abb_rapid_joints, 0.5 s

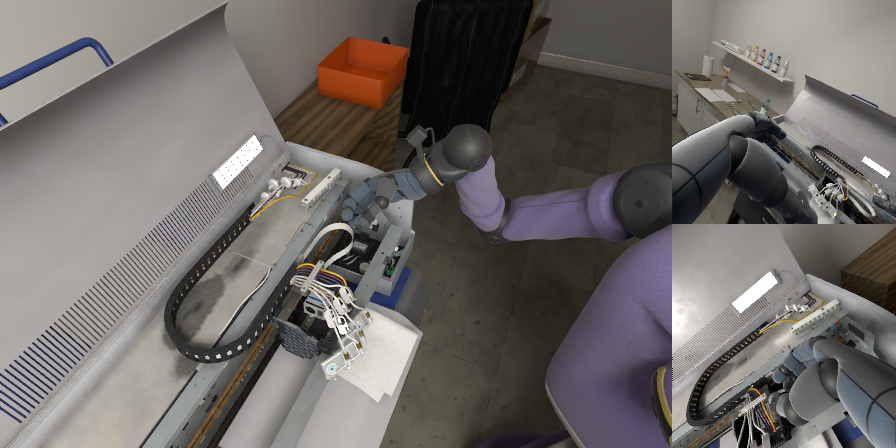R joints 13 40 31 136 40 -102 118, 440 -446 80, 81 43 -41, 20 -85 -49, 12, tips 17 27 104, 26 54 106, 7 54 106. L joints 87 29 -38 133 -117 89 -59, 395 32 274, 10 -88 -46, -99 -13 4, 83, tips 17 11 104, 26 -92 107, 7 -92 107. Torso joints 372. Camera 642 16 585, -23 -65 -72, -94 33 0
T_ROB_R: MoveAbsJ [13.5,39.7,30.6,136.1,39.9,-101.8,118.0], vmax, fine, tool0;
T_ROB_R: g_MoveTo 11.5;
T_ROB_R: Set_thumb [17.2,27.0,104.4];
T_ROB_R: Set_index [26.3,54.1,105.8];
T_ROB_R: Set_middle [7.2,54.1,105.8];
T_ROB_L: MoveAbsJ [86.6,29.5,-37.9,133.3,-117.4,88.8,-58.6], vmax, fine, tool0;
T_ROB_L: g_MoveTo 82.6;
T_ROB_L: Set_thumb [16.7,10.8,104.2];
T_ROB_L: Set_index [26.3,-91.7,106.6];
T_ROB_L: Set_middle [7.2,-91.7,106.6];
Set_torso [371.7];

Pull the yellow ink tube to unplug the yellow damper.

T_ROB_R: MoveAbsJ [12.3,34.2,25.9,134.9,40.9,-102.7,135.9], vmax, fine, tool0;
T_ROB_R: g_MoveTo 17.8;
T_ROB_R: Set_thumb [16.5,23.6,105.7];
T_ROB_R: Set_index [26.3,57.2,106.2];
T_ROB_R: Set_middle [7.2,57.3,106.2];
T_ROB_L: MoveAbsJ [86.6,29.5,-37.9,133.2,-117.4,88.8,-58.6], vmax, fine, tool0;
